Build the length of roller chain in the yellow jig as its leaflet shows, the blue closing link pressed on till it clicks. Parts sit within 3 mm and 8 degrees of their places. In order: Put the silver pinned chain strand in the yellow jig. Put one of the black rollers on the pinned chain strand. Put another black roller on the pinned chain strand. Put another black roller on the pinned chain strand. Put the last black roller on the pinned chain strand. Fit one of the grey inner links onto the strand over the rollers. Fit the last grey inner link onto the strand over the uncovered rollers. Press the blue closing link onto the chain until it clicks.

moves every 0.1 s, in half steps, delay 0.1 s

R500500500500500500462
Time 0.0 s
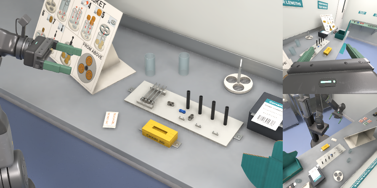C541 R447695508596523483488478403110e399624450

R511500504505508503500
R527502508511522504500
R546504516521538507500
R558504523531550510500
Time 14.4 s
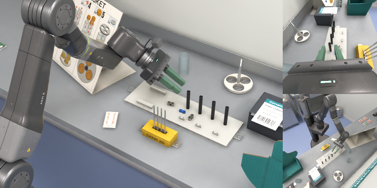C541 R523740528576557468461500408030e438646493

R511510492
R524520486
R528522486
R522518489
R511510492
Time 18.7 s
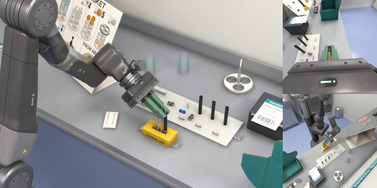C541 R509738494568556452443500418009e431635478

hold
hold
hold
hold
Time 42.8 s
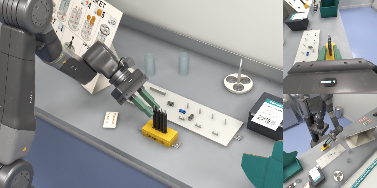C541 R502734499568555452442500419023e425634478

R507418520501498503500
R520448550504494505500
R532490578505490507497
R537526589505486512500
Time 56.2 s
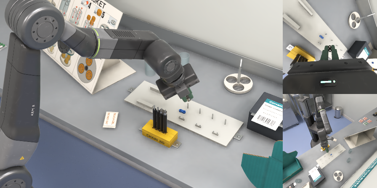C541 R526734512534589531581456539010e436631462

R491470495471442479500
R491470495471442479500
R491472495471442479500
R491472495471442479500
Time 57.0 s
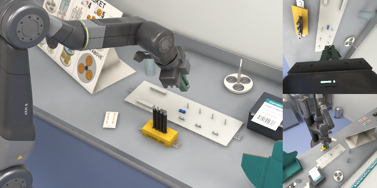C541 R524723511537590522511472595010e429629459

R491472495468442484500
R491472495468442484500
R494472494468442484500
R492472493467442486500
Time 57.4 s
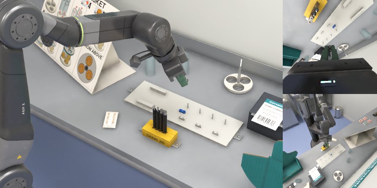C541 R523717509539591516468497595010e426628458

R491474495466442488500
R491478495466444488500
R492482493465444489500
R490484492462444490500
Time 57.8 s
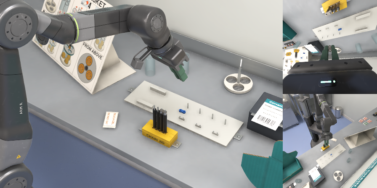C541 R521712508541590510433523570010e424627457

R490488494461444492500
R490492494462444495500
R490496492461444496500
R489500491460444498500
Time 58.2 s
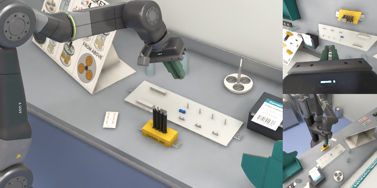C541 R520711507543590501413541528010e423627458

R487506490458446502500
R487510490459446504500
R484514491459446504500
R484518491458446506500
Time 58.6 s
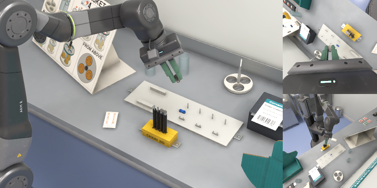C541 R517713505543590491411540479010e423627460

R484522489458448509500
R482526488457450511500
R479526488456450512500
R476528486458450513500
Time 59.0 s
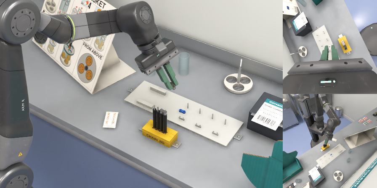C541 R514718503542588478425520437010e424629463

R467530481465458513500
R458530481474468510500
R455526482487484507500
R460520482496494503500
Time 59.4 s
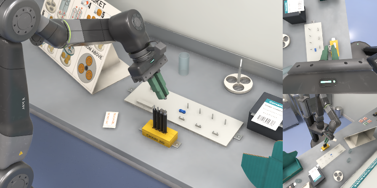C541 R505725499541587471442500419010e423628464

R475510488
hold
hold
hold
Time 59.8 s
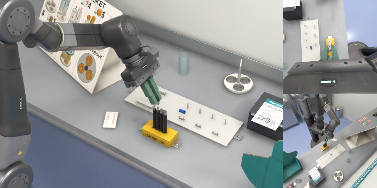C541 R503726498541587471442500418010e421628463

R498510499
R498520499500502500500
R498522499
R498520499
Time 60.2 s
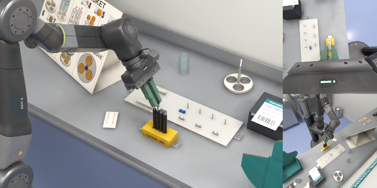C541 R503730498540587471441500419010e423628464

R498520499
R498520499500500500512
R498512499
hold
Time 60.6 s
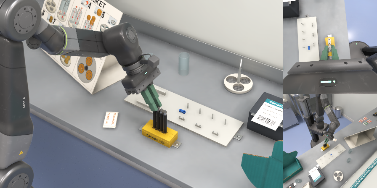C541 R503733498540587471441500419010e424629466

hold
hold
hold
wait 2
R498466499
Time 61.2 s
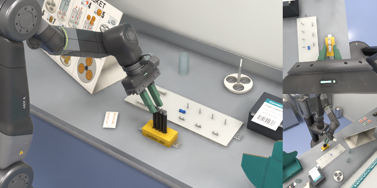C541 R503733498540587471441500419022e424629466

R503436504499500497500
R521438528495498493500
R543464554490496485500
R559502572485496478500
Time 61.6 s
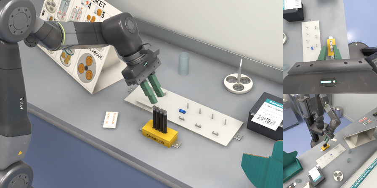C541 R506723502544584469442500418022e424629467

R560534573482496471494
R554562562479494468500
R545578550481494469500
R534586537482494474500
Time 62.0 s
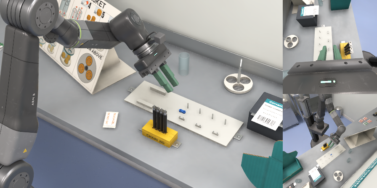C541 R519734517562567459445500416020e435641487

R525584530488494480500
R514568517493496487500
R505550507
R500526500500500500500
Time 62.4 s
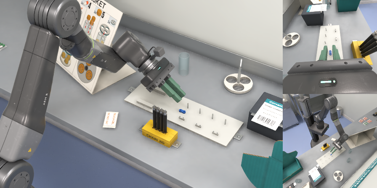C541 R523749522570557457447500415016e442651498

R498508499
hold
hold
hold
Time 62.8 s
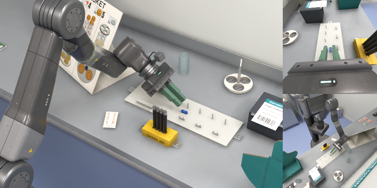C541 R523750522569558457447500415016e442652499

hold
R504514493
R510530490
R512536491
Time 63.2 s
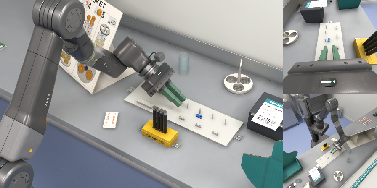C541 R524752521569558457447500415016e444653500

R509528491
R504516493
R500504496
hold
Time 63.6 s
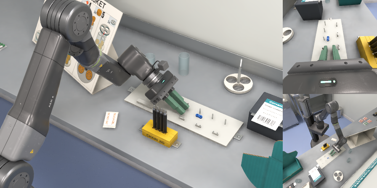C541 R526758520569558456447500415016e447655501

R498498499500500500484
R498498499
hold
hold
hold
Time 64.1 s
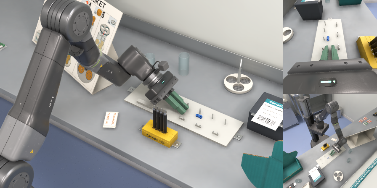C541 R526758520569558456447500415000e447655501

hold
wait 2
R499468497503502499500
R501442494509506500500
R505444491527520506500
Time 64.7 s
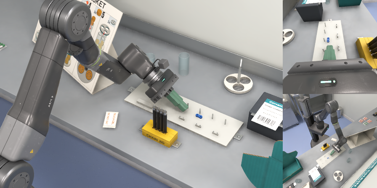C541 R527750520567560457444504417000e445652498

R507464488544534508531
R509476489552540509500
R509482489554540510500
R508486493554540510500
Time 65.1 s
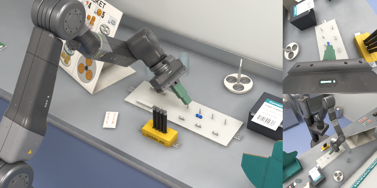C541 R529746518553577465425524438000e444646489

R508490493556542511500
R507496495556542511500
R507498495554540510500
R507502495553540511500
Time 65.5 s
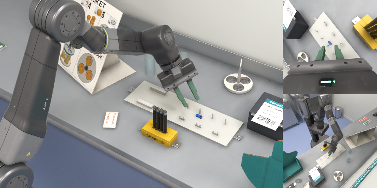C541 R531745517538592489408535482031e445642481

R510502494554540510500
R510506494554542510500
R509510496556542511500
R511512497556540511500
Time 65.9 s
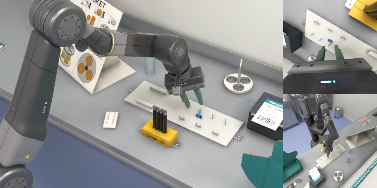C541 R533747516532594513406529519031e447640474

R512514495554540510500
R511512497551538510500
R507508499547534510500
R504504500537528507500
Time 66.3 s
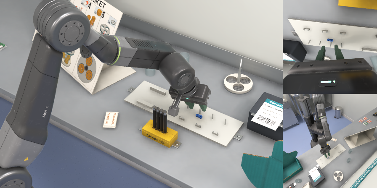C541 R536750516533585541416506554031e450639468

R503504499525520505500
R501502498512510502500
R500500500
hold
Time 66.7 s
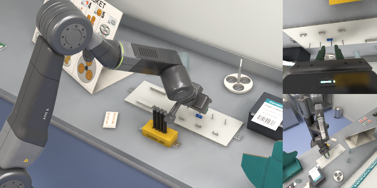C541 R537751516534582545420500560031e451639467

hold
R498514503
R501530507503498499500
R501536507
R503528504
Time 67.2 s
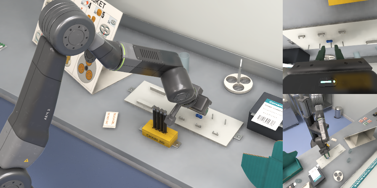C541 R537755517534582547420500560031e454642469

R499516502
hold
hold
R498498499500500500469
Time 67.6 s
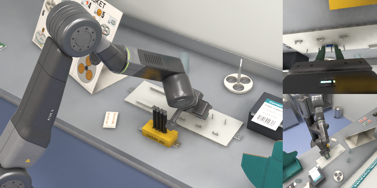C541 R538758517534582547420500559031e456643469

hold
hold
hold
hold
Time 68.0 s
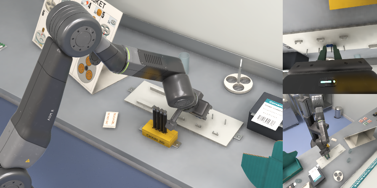C541 R538758517534582547420500559022e456643469

hold
R486498492500498500500
R477498487500496500510
R481498489
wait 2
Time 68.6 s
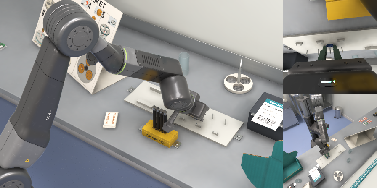C541 R535758516533582547419500558022e454642468

hold
hold
hold
hold
R496480500494496499500
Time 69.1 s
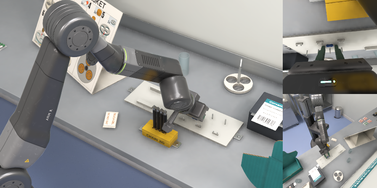C541 R535758516533582547418500558032e454642468

R493464501484490496500
R492470502469478494500
R493488501456468494488
R495500497448464491500
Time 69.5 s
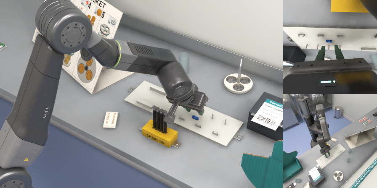C541 R534753516529591530410516540032e450640470

R494500494446462490500
R494498494447462489500
R496498495447462489500
R496498495446462490500
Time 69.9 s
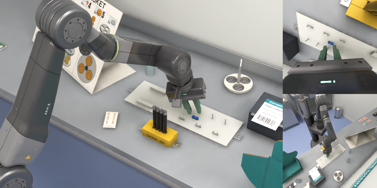C541 R533753515532595502405532504020e449642477

R498496495446462490500
R499496493448462491500
R498494495448462491500
R498494495446462490500
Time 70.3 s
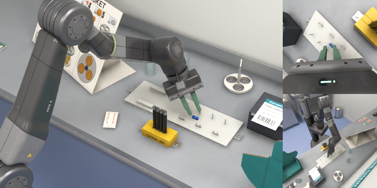C541 R533753514539589478410532469020e449646485

R500494496446462490500
R501492498447462489500
R500490500449462490500
R498490499450464491500
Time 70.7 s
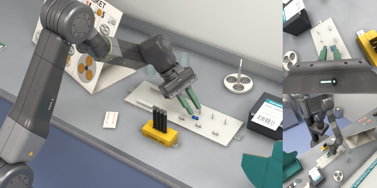C541 R533751514556571457428516432020e449650492

R500490500454468493500
R499492502464474494500
R499494502475482495500
R498496499488490498500
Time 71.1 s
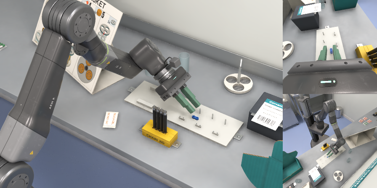C541 R534750515566558452441500419020e449653496

hold
hold
hold
R502514492
R507530488501502498500
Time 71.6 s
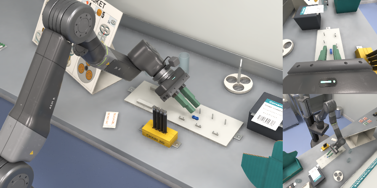C541 R534750514567557453442500419020e449654496

R506536490
R500530496
R497514496
R497504496
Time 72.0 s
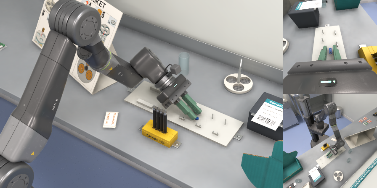C541 R535757513567557452441501419020e452657498

hold
R498498499500500500480
hold
hold
hold
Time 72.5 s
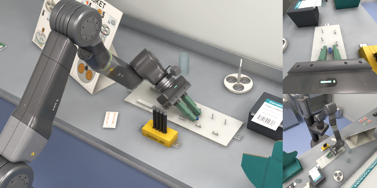C541 R535757513567557452441501419018e452657498

hold
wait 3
R495472497
R490444494
R470426483500500500500
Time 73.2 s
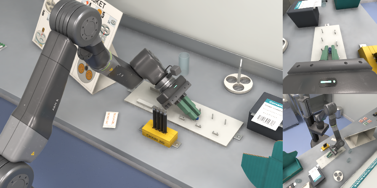C541 R534752512567557452441501419010e450654496

R454424472
R445424467
R443424466
R443426466
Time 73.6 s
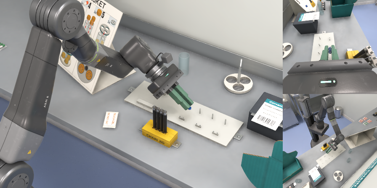C541 R525738507567557452442500419010e439641486

R442430465
R436448462
R435468461500500500500
R447488468
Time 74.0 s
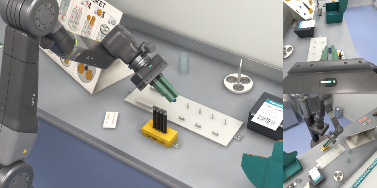C541 R511725499567557453442501419010e427633474

R463500477
R481504489
R493502496
hold
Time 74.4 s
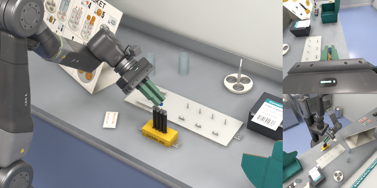C541 R506725496567557452442500419010e424631472

hold
R501508498
R501518498
R501520498
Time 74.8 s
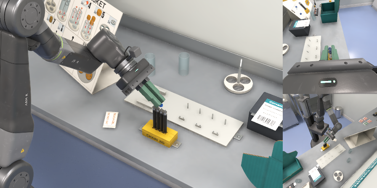C541 R506728496567557452442500419010e425632473

R498514499
R498506499
hold
hold
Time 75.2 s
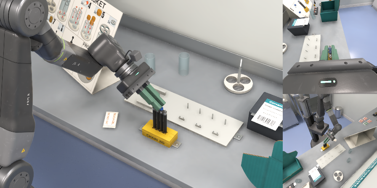C541 R506730496567557452442500419010e426632474

R498504499
R499508497
R499508497
R499508497
R501510498
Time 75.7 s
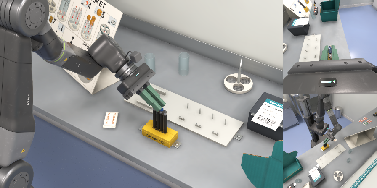C541 R506730496567557452442501419010e426633475

R501508498
R498504499
R498500499
R498500499
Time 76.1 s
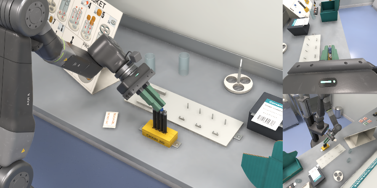C541 R506730496567557452442500419010e426633475

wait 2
R498496499
R498492499
R498492499
hold
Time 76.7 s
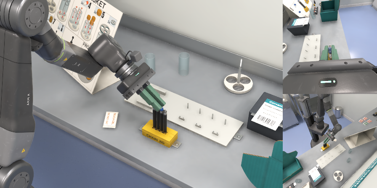C541 R506729496567557452442500419010e426632474

hold
R498500499
R498504499
R498504499
R498502499500500500516
